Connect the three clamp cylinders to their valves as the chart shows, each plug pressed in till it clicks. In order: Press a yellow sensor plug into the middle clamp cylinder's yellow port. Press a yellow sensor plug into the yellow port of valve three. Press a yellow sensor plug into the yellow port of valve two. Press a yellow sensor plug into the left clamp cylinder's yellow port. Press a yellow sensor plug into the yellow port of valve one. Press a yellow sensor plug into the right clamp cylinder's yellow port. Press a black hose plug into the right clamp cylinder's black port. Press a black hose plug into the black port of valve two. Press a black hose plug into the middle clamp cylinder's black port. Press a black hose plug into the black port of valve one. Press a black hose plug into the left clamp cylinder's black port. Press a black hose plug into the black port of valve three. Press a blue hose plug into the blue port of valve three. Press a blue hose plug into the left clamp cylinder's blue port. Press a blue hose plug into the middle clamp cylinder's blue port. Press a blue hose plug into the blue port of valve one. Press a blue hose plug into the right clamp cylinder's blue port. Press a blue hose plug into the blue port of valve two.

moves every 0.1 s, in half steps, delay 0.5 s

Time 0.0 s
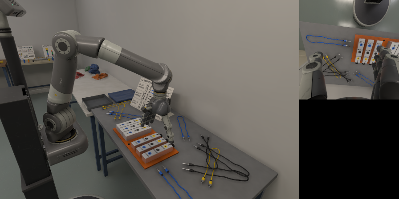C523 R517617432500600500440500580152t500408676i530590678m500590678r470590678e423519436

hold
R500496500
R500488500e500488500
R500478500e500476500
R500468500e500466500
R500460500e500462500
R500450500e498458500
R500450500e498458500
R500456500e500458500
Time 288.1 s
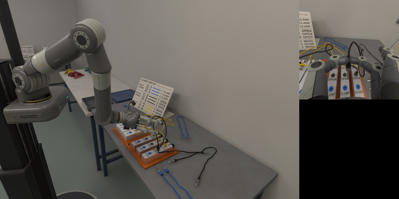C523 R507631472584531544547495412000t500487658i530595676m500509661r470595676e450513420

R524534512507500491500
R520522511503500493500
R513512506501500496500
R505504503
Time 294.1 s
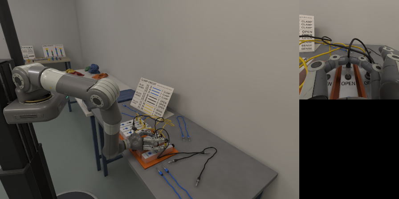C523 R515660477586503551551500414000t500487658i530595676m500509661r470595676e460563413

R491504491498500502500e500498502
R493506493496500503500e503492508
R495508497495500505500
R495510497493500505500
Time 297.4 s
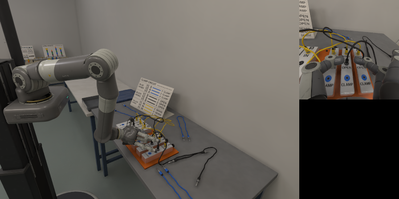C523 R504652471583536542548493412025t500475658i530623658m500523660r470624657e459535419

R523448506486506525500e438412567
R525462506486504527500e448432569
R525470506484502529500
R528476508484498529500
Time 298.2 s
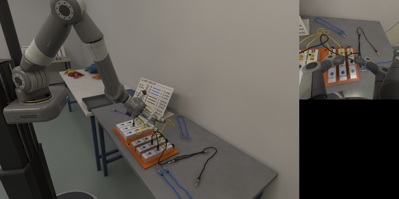C523 R510623471567571521542487410025t500475658i530625657m500523660r470625657e431486430

R528486498472468529500e515518552
R520492489472458529500
R513498480472450529500
R506500477476444528500
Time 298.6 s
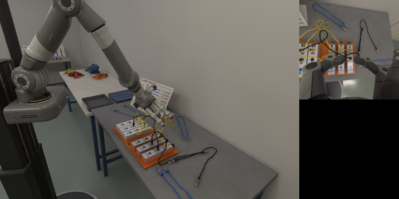C523 R516619473550585515551485415024t500475658i530625657m500523660r470625657e426480445

R501502480482440525500
R497502482487444520500
R497500482491448518500
R499500484492456513500
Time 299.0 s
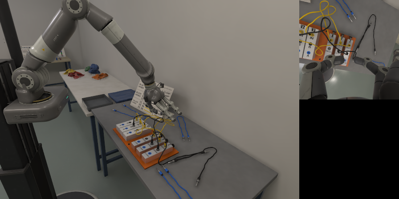C523 R521617471528596507576483437024t500475658i530625657m500523660r470625657e429483455

R500500488496464511500
R499500492497474509500
R497500494499482504500
R499500496498490502500
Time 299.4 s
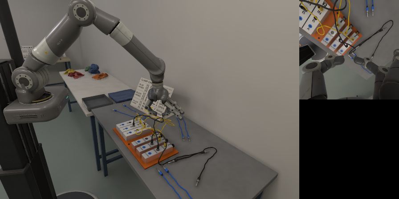C523 R521617467508600502597492477024t500475658i530625657m500523660r470625657e436489452

hold
hold
R500500500500500500500
hold
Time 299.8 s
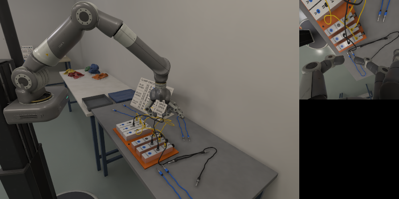C523 R520617465501600500600499502024t500475658i530625657m500523660r470625657e439492449

B501500501
B510500506
B523500513
B536501521
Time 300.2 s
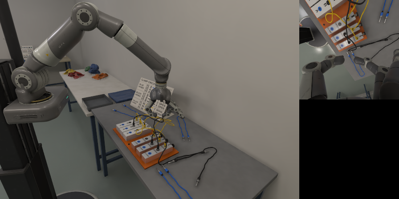C523 R520617464500600500600500506024t500475658i530625657m500523660r470625657e440493449

B547501528
R501502504 B555502531
R500500502 B559502534
B558502533
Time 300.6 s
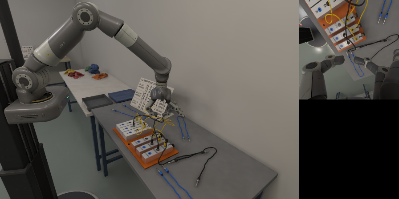C523 R522616466500600500600500507024t500475658i530625657m500523660r470625657e441493450

B554501530
B547501527
B536501522
B522501514
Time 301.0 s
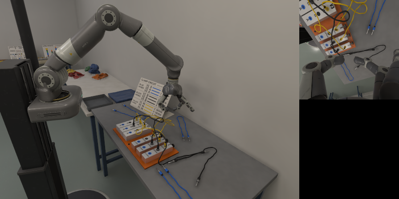C523 R541617487500600500599500516024t500475658i530625657m500523660r470625657e459492461

R495498497
hold
R497496494
hold
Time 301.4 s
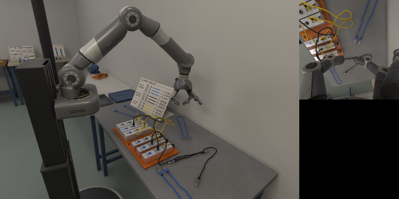C523 R559617508500600500597500524024t500475658i530625657m500523660r470625657e480493476

hold
hold
hold
hold
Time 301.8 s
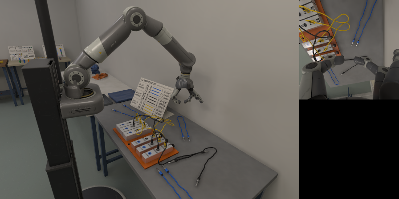C523 R561617511500600500597500526024t500475658i530625657m500523660r470625657e485493480

hold
R511500490500490500500
R521500476500478500500
R534504462498468500500
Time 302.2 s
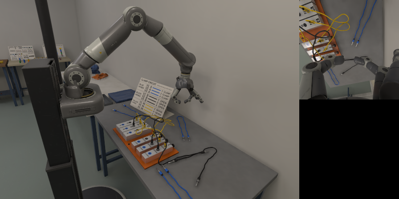C523 R561617511500600500597500526024t500475658i530625657m500523660r470625657e485493480

R545512454498458500500
R552532447498448500500
R557550440498442502500
R559566436498440502500
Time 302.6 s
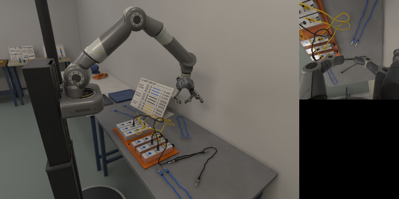C523 R563617509500600500594500534024t500475658i530625657m500523660r470625657e486493479

R559576438500438502500
R559582438500438502500
R559582438502440500500
R561582438501446496500
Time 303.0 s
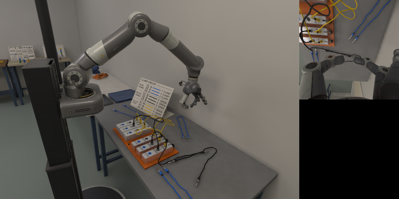C523 R572621499500600498578501562024t500475658i530625657m500523660r470625657e492499474

R558580442501452494500
R545578454501462496500
R533576466502472498500
R521568480502480498500
